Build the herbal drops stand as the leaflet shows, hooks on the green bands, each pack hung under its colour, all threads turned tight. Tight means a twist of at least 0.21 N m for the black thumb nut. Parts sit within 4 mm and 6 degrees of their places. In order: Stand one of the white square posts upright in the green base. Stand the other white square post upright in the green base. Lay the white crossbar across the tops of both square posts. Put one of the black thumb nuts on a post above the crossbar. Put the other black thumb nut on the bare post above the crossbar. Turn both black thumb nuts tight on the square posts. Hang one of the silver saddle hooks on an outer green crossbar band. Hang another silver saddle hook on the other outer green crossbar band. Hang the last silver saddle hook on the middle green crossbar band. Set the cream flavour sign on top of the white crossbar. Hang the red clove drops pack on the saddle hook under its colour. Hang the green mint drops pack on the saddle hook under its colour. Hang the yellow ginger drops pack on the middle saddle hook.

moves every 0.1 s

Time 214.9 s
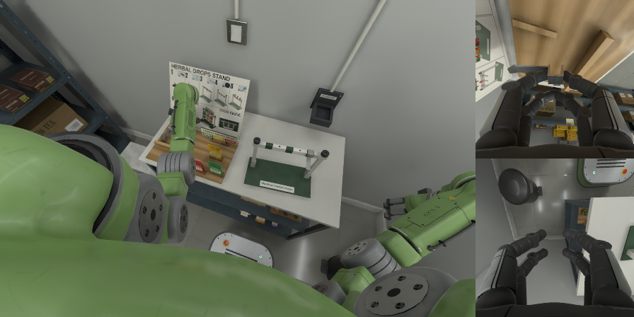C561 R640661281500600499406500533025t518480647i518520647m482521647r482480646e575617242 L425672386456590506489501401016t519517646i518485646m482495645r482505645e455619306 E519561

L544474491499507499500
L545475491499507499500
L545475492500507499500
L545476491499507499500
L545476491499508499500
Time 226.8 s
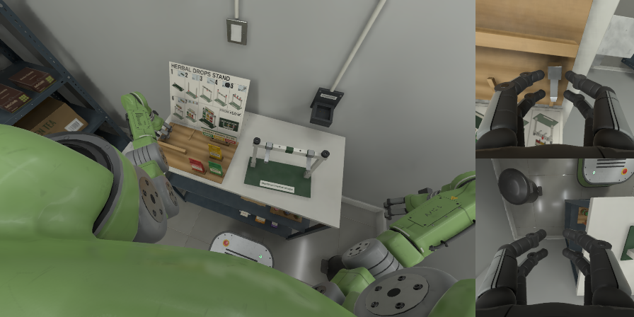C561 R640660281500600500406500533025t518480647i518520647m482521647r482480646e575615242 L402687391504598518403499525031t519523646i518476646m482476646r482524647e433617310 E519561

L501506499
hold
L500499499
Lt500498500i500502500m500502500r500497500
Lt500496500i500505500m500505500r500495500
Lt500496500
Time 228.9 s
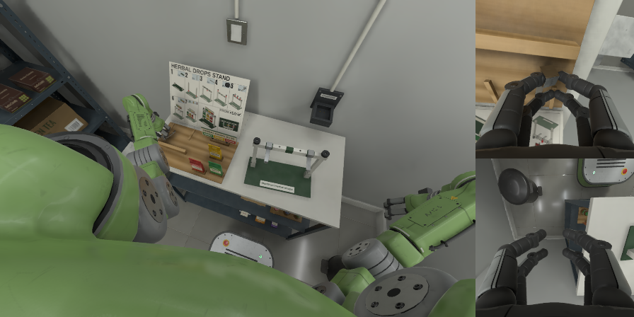C561 R640660281500600500406500533025t518480647i518520647m482521647r482480646e575615242 L402688391503598519403499524003t519511644i518492644m482494646r482506647e433618310 E519561

Lt500475486i500532478m500542468r500458468
Li500528481
Li500528481m500542468r500458467
hold
Lt500479487
Lt500480487r500458468
Lt500488493i500518490m500530480r500470480
Lt500504500i500497501m500503495r500496495
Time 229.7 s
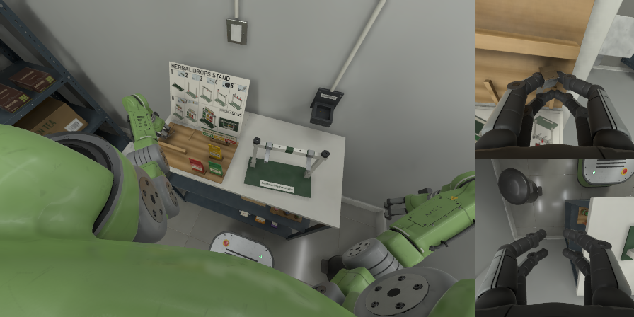C561 R640660281500600500406500533025t518480647i518520647m482521647r482480646e575615242 L402688391503598519403499524000t519506643i518497641m482496646r482505646e433618310 E519561

Lt500516503i500482505m500483500r500516500
Lt500516503i500478505m500481500r500518500
Li500483504
Lm500491501
hold
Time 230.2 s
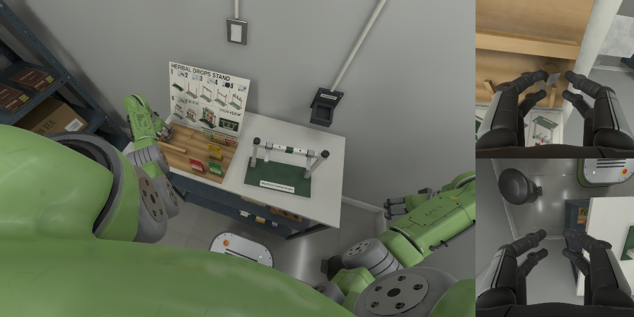C561 R640660281500600500406500533025t518480647i518520647m482521647r482480646e575615242 L402688391503598519403499524030t519523646i518477646m482477646r482522646e433618310 E519561

hold
hold
L500498499
hold
L500497498
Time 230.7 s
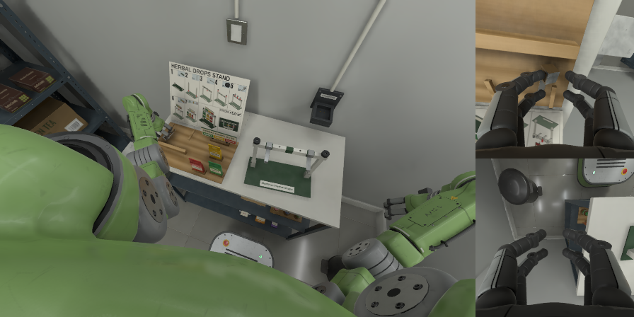C561 R640660281500600500406500533025t518480647i518520647m482521647r482480646e575615242 L402688391503598519403499524030t519523646i518477647m482477646r482523646e433618310 E519561

L500491498
L500484499
L501481499
L501482499
L500482499
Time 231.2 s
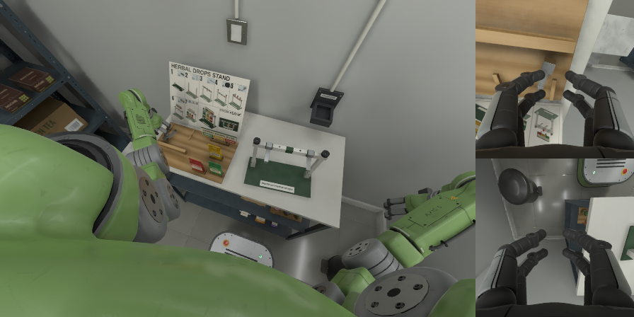C561 R640660281500600500406500533025t518480647i518520647m482521647r482480646e575615242 L402681391503598519403499524031t519523646i518477647m482477646r482523646e433617309 E519561

L500483499
L500490499
hold
hold
L502500496499507498500t500501500
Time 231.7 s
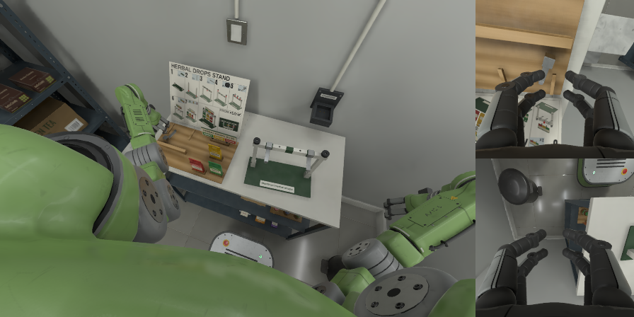C561 R640660281500600500406500533025t518480647i518520647m482521647r482480646e575615242 L402677391503598519403499524031t519523646i518477647m482477646r482523646e433616309 E519561

L503500492499515497500t500497499i500506498m500506498r500494498
L504499489499523495500t500499500i500501500m500501500r500499500
L506499486498530494500t500495499i500508498m500507498r500493498
L507499485497533493500t500501501i500498501m500498501r500502501
L507500485497535493500
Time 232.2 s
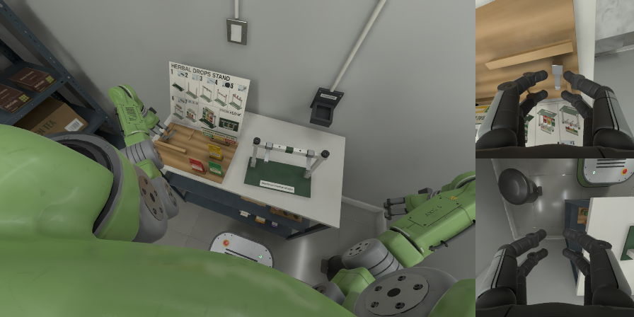C561 R640660281500600500406500533025t518480647i518520647m482521647r482480646e575615242 L405677385519598511423508563023t519520646i518482645m482481645r482519645e430612311 E519561

L507500485498535493500
L508500484498535493500
L508500484497535493500
L508499484497536493500
L508499485498536493500
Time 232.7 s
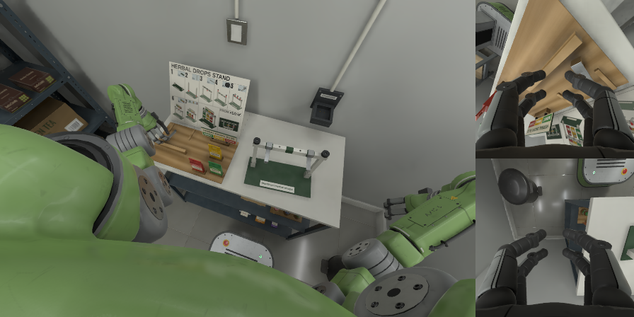C561 R640660281500600500406500533025t518480647i518520647m482521647r482480646e575615242 L409677377532594489477519596029t519523647i518478647m482478646r482522646e426603317 E519561

L509500485498535493500
L509500485497535493500
L509500484497535493500
L509499485498534494500
L509500486498532494500
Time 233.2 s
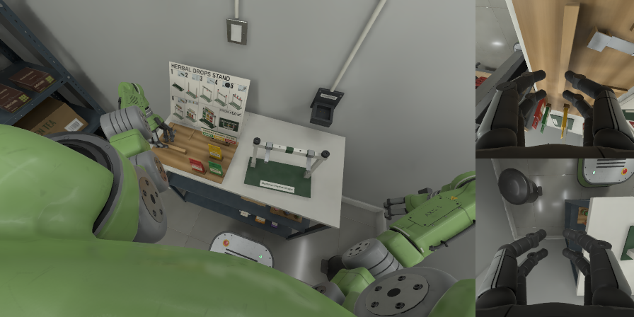C561 R640660281500600500406500533025t518480647i518520647m482521647r482480646e575615242 L413678369529589465540522589029t519523647i518478647m482478646r482522646e426594325 E519561

L507499489498525495500
L505499491499517497500
L502498495500508498500
L501499497500503499500
hold
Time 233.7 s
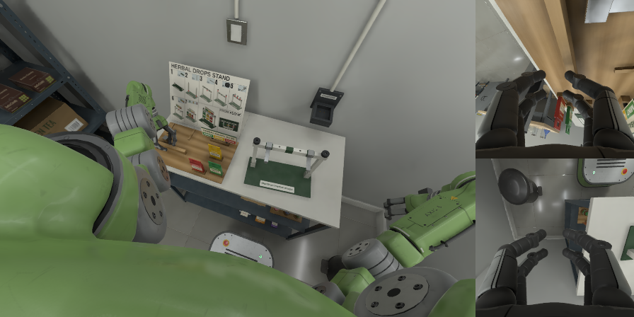C561 R640660281500600500406500533025t518480647i518520647m482521647r482480646e575615242 L415678366523587457564520574029t519523647i518478647m482478646r482522646e429594327 E519561

hold
hold
B501501500
B507507500
B518517500
